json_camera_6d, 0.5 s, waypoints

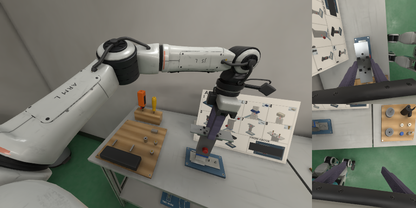R 461 212 89, 0 85 53, 87 26 -42, 128. L 213 105 405, -1 85 53, -31 50 -81, 46. Base. Head 30 32. Camera 498, 0 -85 -53
{"right": {"position": [0.461, 0.212, 0.089], "rotation": [0.495, -0.460, 0.737, 0.869, 0.262, -0.420], "gripper": 0.128}, "left": {"position": [0.213, 0.105, 0.405], "rotation": [0.949, 0.173, -0.262, -0.314, 0.502, -0.806], "gripper": 0.046}, "base": [0.000, 0.000, 0.000], "head": [0.516, 0.557]}

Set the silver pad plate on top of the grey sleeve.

{"right": {"position": [0.461, 0.212, 0.089], "rotation": [0.495, -0.460, 0.737, 0.869, 0.262, -0.420], "gripper": 0.128}, "left": {"position": [0.213, 0.106, 0.406], "rotation": [0.949, 0.175, -0.261, -0.314, 0.509, -0.801], "gripper": 0.062}, "base": [0.000, 0.000, 0.000], "head": [0.514, 0.558]}
